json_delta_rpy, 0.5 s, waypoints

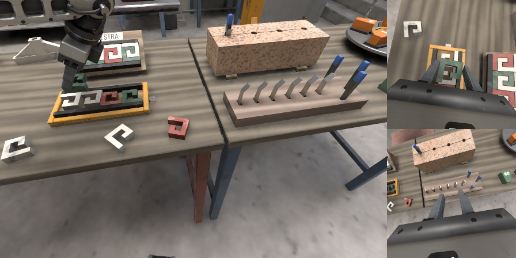R 470 -298 310, 55 15 -82, 26 -97 0, 33. L 505 345 102, -9 57 -82, 99 16 1, 56. Base. Camera 117 6 379, 64 5 -76, 7 -100 0

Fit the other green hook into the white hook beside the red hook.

{"right": {"position": {"x": 0.1, "y": 0.1, "z": 0.3}}, "left": {"position": {"x": -11.2, "y": -15.4, "z": -35.2}, "rotation": {"roll": -0.4, "pitch": 0.2, "yaw": 5.7}, "grip": 0.42}}
